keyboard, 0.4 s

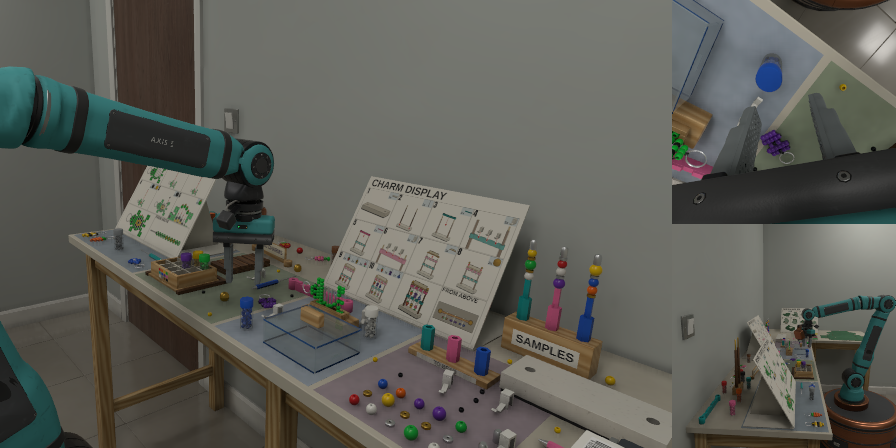R -164 333 920, -1 100 0, -100 -1 -2, 44. Base. Camera 1233, 1 23 97, 100 -5 0

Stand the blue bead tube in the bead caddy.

> d4 f2 s7
